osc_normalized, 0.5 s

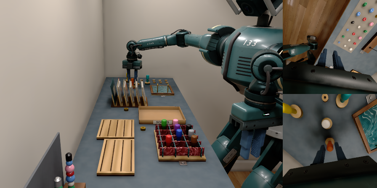R 334 -664 53, -2 -1 -100, -82 58 1, 32. L 331 363 152, 1 0 -100, 100 1 1, 20. Base. Camera 738 783 466, -29 -90 -32, -95 30 2

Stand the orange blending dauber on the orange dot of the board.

[0.000, -0.003, -0.001, 0.000, 0.000, 0.000, 0.77, 0.000, 0.000, 0.000, 0.000, 0.000, 0.000, 0.63, 0.000, 0.000, 0.000]
